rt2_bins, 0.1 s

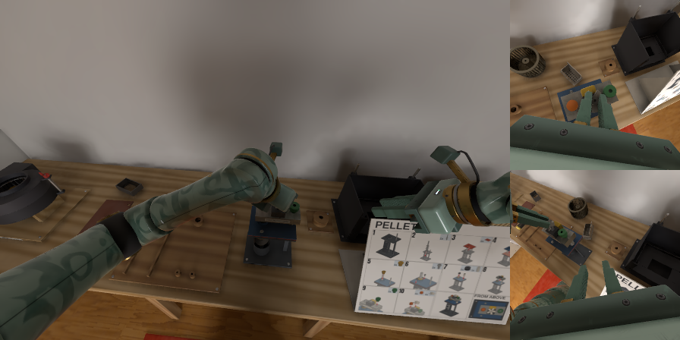R 413 -245 349, 46 45 -76, 70 -71 0, 27. L 453 -20 302, 48 -30 -83, -53 -85 0, 13. Base. Camera 123 9 699, 73 8 -67, 11 -99 0

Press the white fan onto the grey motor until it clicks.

0 128 128 128 128 128 128 192 129 128 126 128 128 128 236 128 128 128
